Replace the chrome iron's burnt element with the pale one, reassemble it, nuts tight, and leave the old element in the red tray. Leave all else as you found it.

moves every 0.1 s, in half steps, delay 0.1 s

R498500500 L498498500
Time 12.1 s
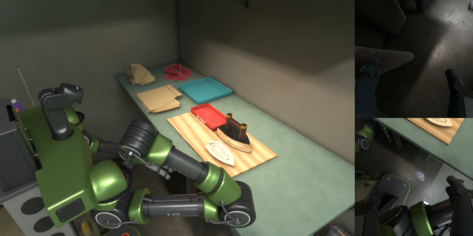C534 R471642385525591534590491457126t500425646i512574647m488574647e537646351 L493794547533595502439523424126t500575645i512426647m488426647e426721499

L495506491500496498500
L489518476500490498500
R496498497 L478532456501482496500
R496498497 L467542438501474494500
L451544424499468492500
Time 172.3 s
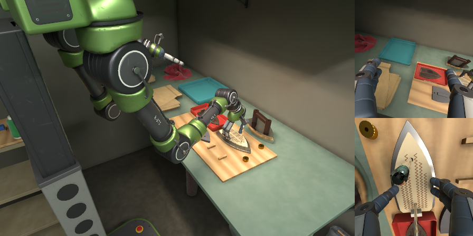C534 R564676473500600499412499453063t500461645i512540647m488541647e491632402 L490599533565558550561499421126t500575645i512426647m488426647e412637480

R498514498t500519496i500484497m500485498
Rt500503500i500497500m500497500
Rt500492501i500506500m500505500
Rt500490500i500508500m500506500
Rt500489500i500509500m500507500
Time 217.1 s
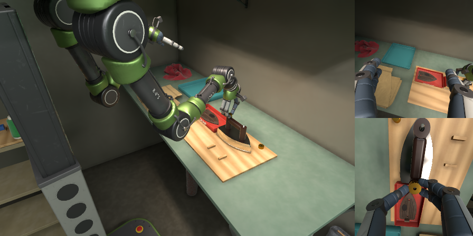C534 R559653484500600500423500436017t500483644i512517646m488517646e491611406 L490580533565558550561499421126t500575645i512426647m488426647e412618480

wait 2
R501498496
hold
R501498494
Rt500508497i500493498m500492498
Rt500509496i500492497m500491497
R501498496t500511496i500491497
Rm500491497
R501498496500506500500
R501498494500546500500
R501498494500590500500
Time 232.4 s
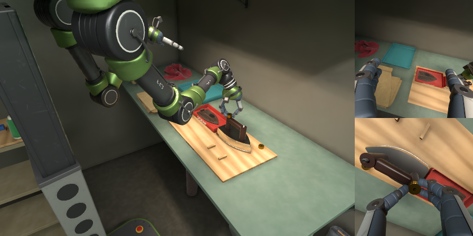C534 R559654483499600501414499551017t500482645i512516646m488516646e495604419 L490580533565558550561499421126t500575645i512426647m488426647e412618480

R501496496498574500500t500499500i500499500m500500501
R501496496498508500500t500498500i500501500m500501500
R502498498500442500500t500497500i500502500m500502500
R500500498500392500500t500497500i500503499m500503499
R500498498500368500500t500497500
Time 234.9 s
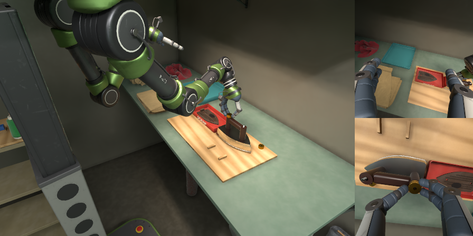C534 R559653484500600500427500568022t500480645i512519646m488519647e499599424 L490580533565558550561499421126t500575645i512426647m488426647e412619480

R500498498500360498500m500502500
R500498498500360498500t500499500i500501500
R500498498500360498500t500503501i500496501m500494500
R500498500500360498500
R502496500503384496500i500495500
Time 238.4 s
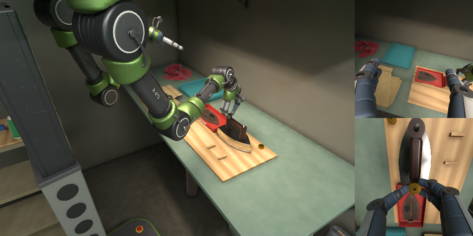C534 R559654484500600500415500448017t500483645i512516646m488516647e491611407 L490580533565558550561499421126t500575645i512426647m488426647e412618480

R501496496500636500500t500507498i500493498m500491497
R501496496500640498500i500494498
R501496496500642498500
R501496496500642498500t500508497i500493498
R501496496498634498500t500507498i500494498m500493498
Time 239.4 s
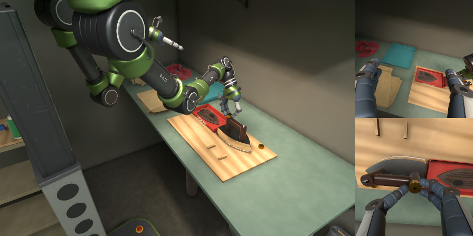C534 R559653483500600500432500574021t500481645i512519647m488518647e499598425 L490580533565558550561499421126t500575645i512426647m488426647e412618480

R498498498500364500500t500499500
R498498498500360498500i500501500m500503500
R500498498500358498500t500502501i500496500m500495500
R500498498500358498500t500503501i500495500
R500498498502366498500t500504501
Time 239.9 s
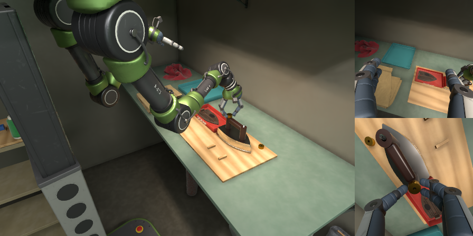C534 R559653484499600499401499483023t500479645i512519647m488519647e492608413 L490580533565558550561499421126t500575645i512426647m488426647e412618480

R502498498503406496500t500502500i500499500m500498499
R502498498503450496500t500504498i500497499m500495498
R500498498t500508496i500492497m500491496
Rt500511495i500489496m500488496
Rm500489496
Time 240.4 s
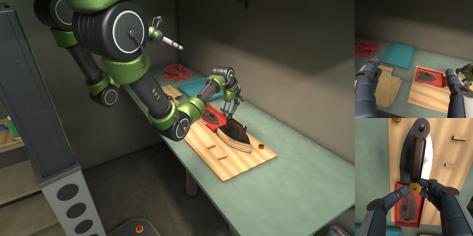C534 R559653484501600500423501436017t500483645i512517646m488516647e491612406 L490580533565558550561499421126t500575645i512426647m488426647e412618480

Rm500489496
R501498496500526502500
R501498496500568502500i500489496
R501498496500608502500
R501498496500632500500t500506498i500493498m500492497
R501496496500640498500i500494498
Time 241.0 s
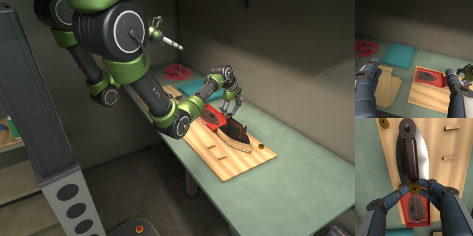C534 R559654484499600500407499462016t500483644i512516646m488516646e491610409 L490580533565558550561499421126t500575645i512426647m488426647e412618480

R501498496500642498500
R501498496498642498500
R501498496498642498500t500508498i500493498
R501496494498616498500t500504499i500497499m500496499
R501496494498574498500t500500499i500499500m500500501
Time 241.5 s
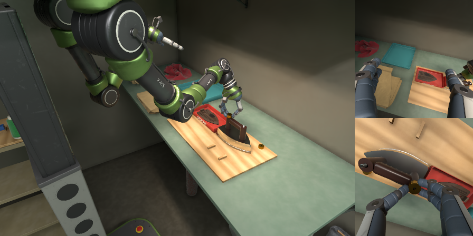C534 R559654484499600501420499560017t500482644i512516646m488516646e497602422 L490580533565558550561499421126t500575645i512426647m488426647e412618480

R501498496500508500500t500498500i500501500m500501500
R502498498500442502500t500497500i500502500m500502500
R500500498500392502500t500497500i500502499m500502499
R500498498500368500500
R500498498500360498500t500499500
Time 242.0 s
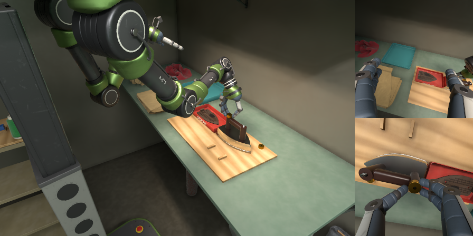C534 R559653484499600500421499561022t500480645i512519647m488518647e497601422 L490580533565558550561499421126t500575645i512426647m488426647e412618480

R500498498500360498500i500502500m500503500
R500498498500360498500t500503501i500497501m500495500
R498498500502360498500m500495500
R500496500502384498500t500503501i500496500
R500498498503428496500t500500501i500499500m500499500
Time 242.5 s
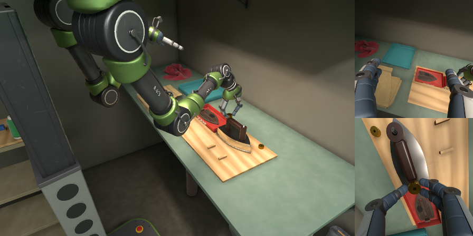C534 R559654484499600499407499464021t500480645i512518647m488517647e492610409 L490580533565558550561499421126t500575645i512426647m488426647e412618480

R503498496502492498500t500505498i500496498m500497498
R501500496500558500500t500509496i500492497m500492497
R501498496500606502500t500512495i500490496m500490496
R501498496500630500500t500508497i500493498m500491497
R501496496500640498500t500507498i500495499m500493498
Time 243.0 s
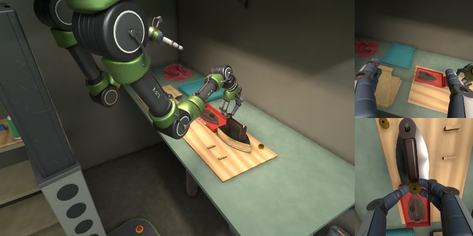C534 R559654484499600500407499463017t500483645i512516646m488516646e492610409 L490580533565558550561499421126t500575645i512426647m488426647e412618480

R501496496500642498500
R501498496500642498500
R499498496498642498500i500494498
R501496496498616498500t500503499i500497499m500496499
R501496496498574498500t500500499i500500501m500500501
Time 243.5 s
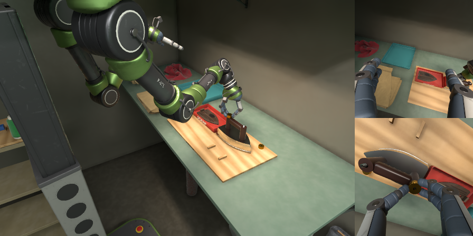C534 R559654483499600501414499551017t500483645i512516646m488517646e497602421 L490580533565558550561499421126t500575645i512426647m488426647e412618480

R501498496500508500500t500498500i500502500m500502500
R500498498500442500500t500497500i500503500m500503500
R500500498500392502500t500497500i500503499m500503499
R500498498500368500500
R500498498500360498500i500502500m500502500
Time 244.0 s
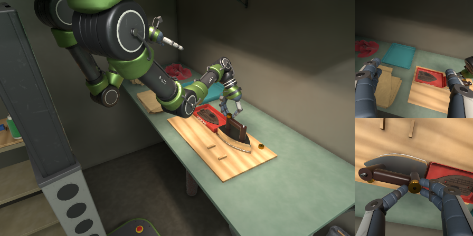C534 R559654484499600500421499561023t500480645i512520647m488519647e497601422 L490580533565558550561499421126t500575645i512426647m488426647e412619480

R500498498500360498500t500499500
R500498498500360498500t500503501i500496500m500495500
R500498500500360498500m500495500
R500496500503384496500t500504501i500495500m500495500
R502496500503428496500t500501500i500501500m500499500
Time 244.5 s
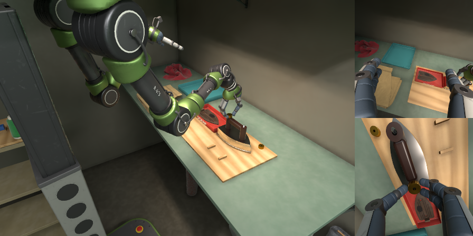C534 R559654484499600499407498464021t500480645i512518646m488518647e492610409 L490580533565558550561499421126t500575645i512426647m488426647e412618480

Rt500505498i500497499m500497499
R501498496t500509496i500493497m500493497
Rt500511495i500490496m500490496
Ri500491497
R501498496500508500500t500510496i500490497m500490496
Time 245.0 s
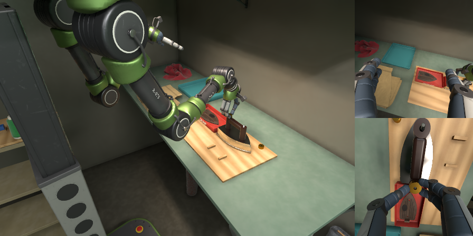C534 R559653484500600500423500436017t500484644i512518646m488517646e491611406 L490580533565558550561499421126t500575645i512426647m488426647e412618480

R499498494500546500500
R499498494500590502500
R501498494500622500500m500490497
R501498494500636500500
R501498494500640498500t500507498i500495499m500494498
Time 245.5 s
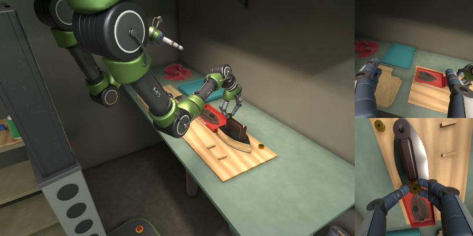C534 R559654484499600500404499472016t500483644i512516646m488516646e492610410 L490580533565558550561499421126t500575645i512426647m488426647e412618480

R501498494500642498500t500508498m500493498
R499498494498642498500t500507498
R499498494498634498500t500505499i500496499m500495499
R499498496498596498500t500502499i500498499m500498499
R501498496498544500500t500499500i500501500m500501500
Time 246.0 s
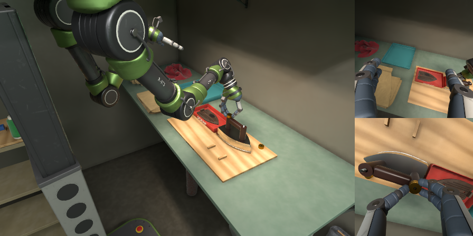C534 R559654483500600501426499567017t500483645i512517646m488517647e498600423 L490580533565558550561499421126t500575645i512426647m488426647e412618479

R501498496500474500500t500498500i500502500m500502500
R500498498500416500500t500497500i500503500m500503500
R500498498500378500500t500497500
R500498498500364500500
R500498498500360498500i500501500m500502500
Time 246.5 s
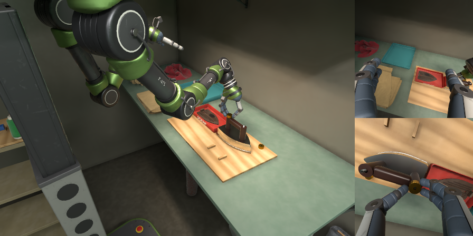C534 R559654483499600500415499553023t500480645i512520646m488520647e496603420 L490580533565558550561499421126t500575645i512426647m488426647e412619480

R500498498500358498500t500503501i500496500m500495500
R500498500500358498500
R500496500503366496500t500504501i500495500
R500496500503406496500t500501500i500499500m500499500
R500496498503450496500t500506497i500497498m500497498
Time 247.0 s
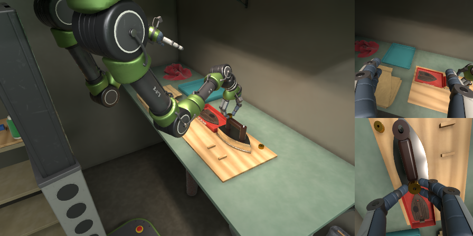C534 R559654484499600499411499455020t500481646i512518647m488517647e492611408 L490580533565558550561499421126t500575645i512426647m488426647e412618480

Rt500510495i500493497m500492497
R501498496t500512495i500491497m500490496
Ri500491497
hold
R501496496500524500500t500515494i500487496m500487495
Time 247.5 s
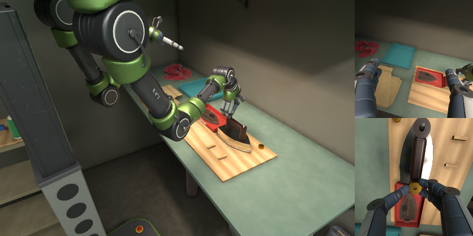C534 R559654484500600500423500436016t500483644i512517646m488516646e491612406 L490580533565558550561499421126t500575645i512426647m488426647e412618480

R501498494500568502500t500516493i500486495m500486495
R501498494500608502500
R501496494500632500500t500517493
R501496494500616498500
R501496494501574496500t500514494i500489496m500488495
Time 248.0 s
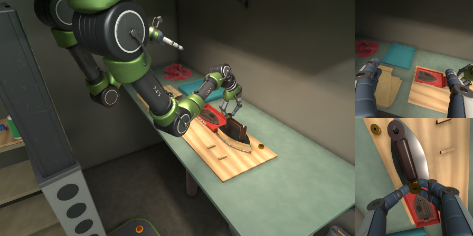C534 R559654484499600500402499481015t500484644i512516646m488516646e492609411 L490580533565558550561499421126t500575645i512426647m488426647e412618480

R501496496t500511496i500491497m500491497
hold
Rt500513495i500489496m500489496
Rt500511496i500491497m500490496
R500496498500506500500
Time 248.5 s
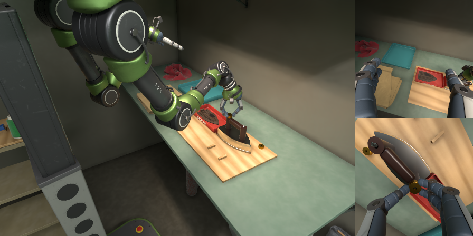C534 R559654484500600501401500514016t500484645i512516646m488516646e493607414 L490580533565558550561499421126t500575645i512426647m488426647e412619480

R499496496500536500500
R499496496500572500500
R499498496500598500500
R499496496500604500500
R499496496500576500500
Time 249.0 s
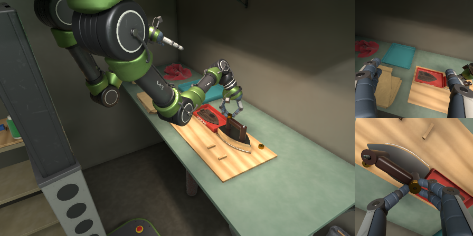C534 R559654483500600501411500545016t500483645i512516646m488516646e495604419 L490580533565558550561499421126t500575645i512426647m488426647e412618480

Rt500512495i500490496m500489496
Rt500514494i500489495m500488495
Rt500516493i500487495m500486494
Rm500485494
Rt500516493
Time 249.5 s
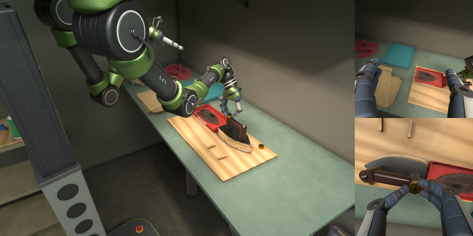C534 R559654483500600500430500571016t500484644i512516646m488516646e498600423 L490580533565558550561499421126t500575645i512426647m488426647e412619480

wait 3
R496496499
hold
hold
R498496498500502500500t500508497i500494498m500492497
Rt500501500i500500501m500499500
Rt500499500i500502500m500501500
R498496498500492500500t500498500i500503500m500503500
R498496498500458500500t500497499i500503499
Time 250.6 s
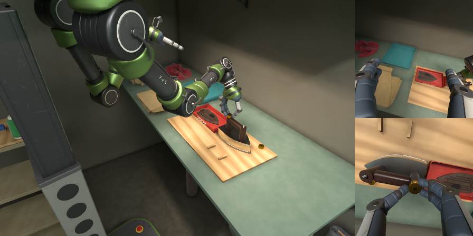C534 R559653483500600500430500572019t500482645i512517646m488518647e498599424 L490580533565558550561499421126t500575645i512426647m488426647e412618479

R498498498500420500500m500502500
R498498498500390500500
R500498498500378498500t500499501m500502500
R500498498500374498500t500499501i500502501
R500498498500374498500t500501501i500498501m500496500
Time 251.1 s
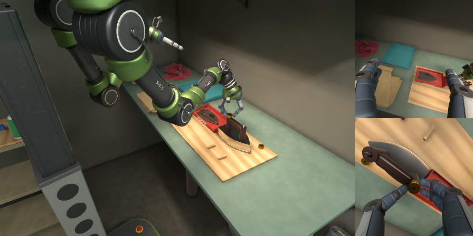C534 R559653484499600500403499524024t500479644i512520646m488520647e494606416 L490580533565558550561499421126t500575645i512426647m488426647e412619479

R498498500500374498500t500504501i500497501
R500498500500380498500i500496500m500495500
R500498500502414498500t500501500i500498500m500499500
Rt500504498i500497499m500497499
R499498496502484498500t500511495i500492497m500492497
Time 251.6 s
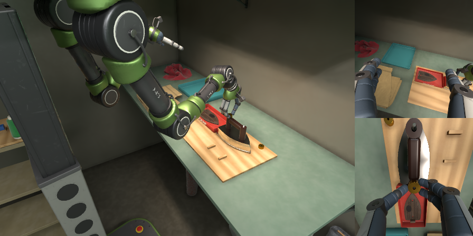C534 R559653484500600499419499442020t500480646i512518647m488517647e492611407 L490580533565558550561499421126t500575645i512426647m488426647e412618480

Rt500517492i500487495m500487495
Rt500517493i500487495m500487495
Rt500517493i500486495m500486495
R500496498500520500500
R501498496500554500500
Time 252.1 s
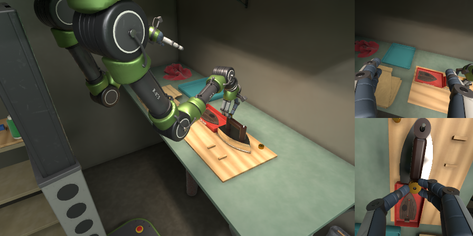C534 R559653484500600500423500436016t500483644i512516646m488515646e491612406 L490580533565558550561499421126t500575645i512426647m488426647e412618480

R501498496500586500500
R501498496500604500500
R500498498500592498500
R500498498500560498500
hold
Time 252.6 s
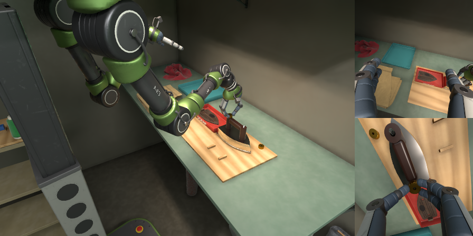C534 R559653484499600500401500485015t500483644i512515646m488516646e492609411 L490580533565558550561499421126t500575645i512426647m488426647e412618480

hold
hold
Rt500516494i500489496m500484494
hold
hold
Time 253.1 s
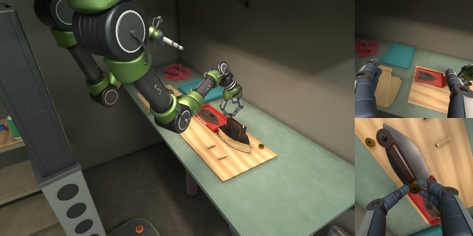C534 R560653484500600500400500497015t500483644i512514646m488516646e492608413 L490580533565558550561499421126t500575645i512426647m488426647e412618480

R499498496500538500500
R499498496500574500500
R499498496500602500500
R498498498500606500500
R500496500500578498500i500494497m500482492
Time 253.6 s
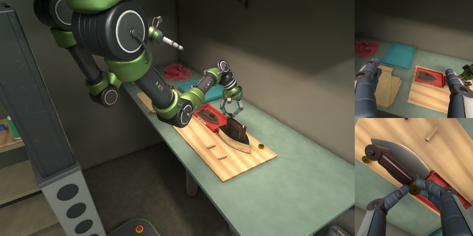C534 R559654483499600500407499536014t500483644i512510645m488517647e494606417 L490580533565558550561499421126t500575645i512426647m488426647e412618479

R500496500t500516493i500496498m500479491
hold
R500496500500506500500t500516494i500499500m500477491
hold
hold
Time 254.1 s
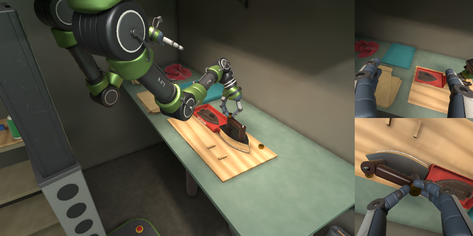C534 R559653483500600500419500559012t500484644i512508644m488518647e497602421 L490580533565558550561499421126t500575645i512426647m488426647e412618480

hold
Rt500508497m500488496
Rt500499500i500500499m500499500
Rt500498500i500502500m500501500
Rt500497500i500503500m500502500
Rt500497500i500505501m500503500
Rt500492500i500513501m500507499
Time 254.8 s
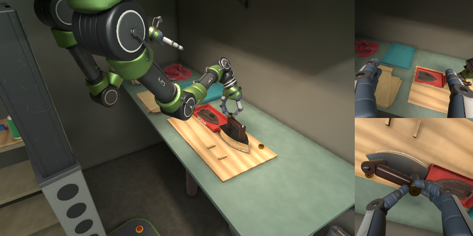C534 R559653483500600500420500559017t500481645i512509644m488521647e497602422 L490580533565558550561499421126t500575645i512426647m488426647e412618480

Ri500513502m500506499
Ri500511502m500503500
Ri500507501m500501500
Ri500504501
hold
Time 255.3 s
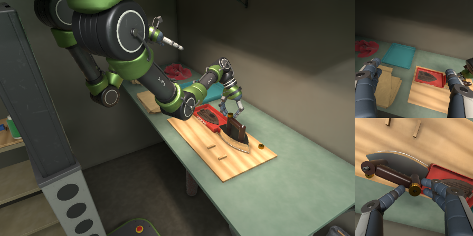C534 R559653484500600500420500560034t500474645i512524646m488526647e497602422 L490580533565558550561499421126t500575645i512426647m488426647e412618480

Rt500499501
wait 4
R499500496
hold
hold
R500500498
hold
hold
hold
R499474496500498500500t500501500i500499500m500499500
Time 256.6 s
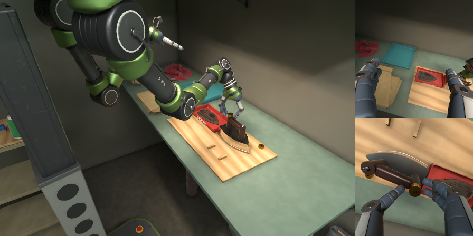C534 R559654483500600500420500560037t500472646i512526647m488526647e497602422 L490580533565558550561499421126t500575645i512426647m488426647e412618480

R501450494500494500500
R512428488500482500500
R523422479500470500500
R537436467500460500500
R549456459500456500500
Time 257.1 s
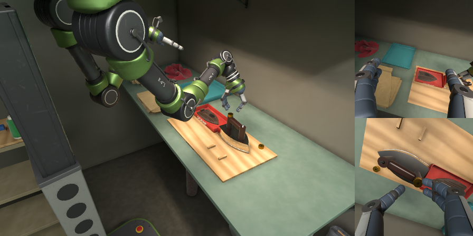C534 R562642481500600500413500550035t500473646i512525647m488525647e497602421 L490580533565558550561499421126t500575645i512426647m488426647e412618480

R560480450500454500500
R564498447500454500500
R567514445500454500500
R567526445500454498500
R567540443500454498500
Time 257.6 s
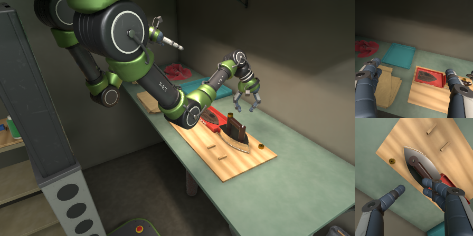C534 R575640471499600500402499518035t500473646i512525647m488525647e501605414 L490580533565558550561499421126t500575645i512426647m488426647e412618480

R567554443500454498500
R564568447500454498500
R560580450500454498500
R551594457500456500500
R542602464502458500500
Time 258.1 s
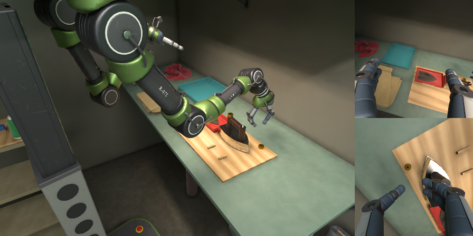C534 R589654461500600499401500484035t500473646i512525647m488525647e504607405 L490580533565558550561499421126t500575645i512426647m488426647e412618480

R528594474502466498500
R516576484502476498500
R505546493
R501520496
hold
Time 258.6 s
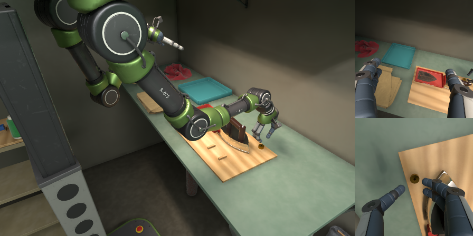C534 R594670457500600500406500465035t500473646i512525647m488525647e506607402 L490580533565558550561499421126t500575645i512426647m488426647e412618480

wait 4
R498498500
hold
hold
R498516500
R498534500500498500500
R498548500
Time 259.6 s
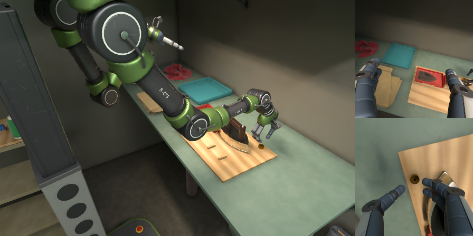C534 R594671457500600500406500465035t500473646i512525647m488525647e506607402 L490580533565558550561499421126t500575645i512426647m488426647e412618480

R498550500
R498542498
R498530498t500505500i500496500m500496500
R498516498t500509500i500493500m500492500
Rt500505498i500497499m500497499
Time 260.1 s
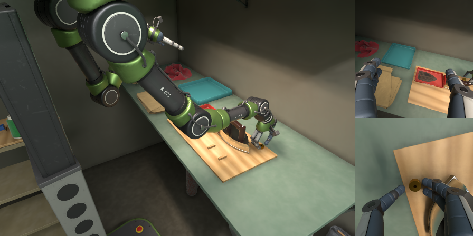C534 R594681457500600500407500464033t500474646i512524647m488525647e508606403 L490580533565558550561499421126t500575645i512426647m488426647e412618480

Rt500503500i500497500m500497500
Rt500504500i500495500m500495500
Ri500496500m500496500
Ri500495500m500495500
Rt500504498i500497499m500498499
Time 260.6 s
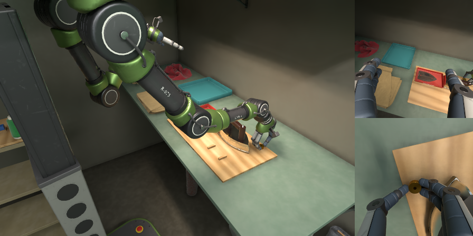C534 R594682457500600500407500464019t500482646i512518647m488518647e508606403 L490580533565558550561499421126t500575645i512426647m488426647e412618480

Rt500509496i500494498m500494498
Rt500513494i500491496m500492496
Rt500511495
Rt500511496i500489496m500491497
hold
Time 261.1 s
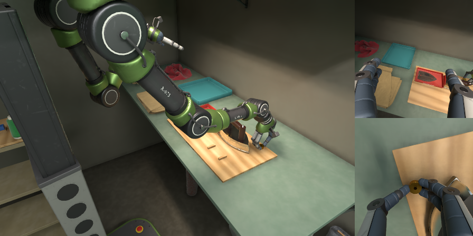C534 R594682457500600500407500464016t500484644i512518646m488517646e508606403 L490580533565558550561499421126t500575645i512426647m488426647e412619480

hold
R498478500
R496454499
R494422499
R490398499
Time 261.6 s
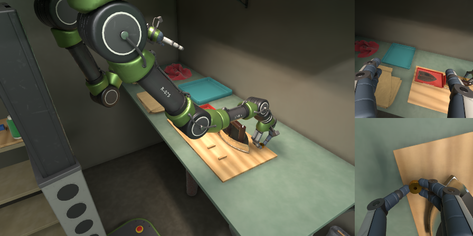C534 R594679457500600500407500464016t500484644i512517646m488516646e507606402 L490580533565558550561499421126t500575645i512426647m488426647e412618480

R482384501
R471380506500498500500
R454386509498496500500
R438396511498494500500
R419414516500492500500
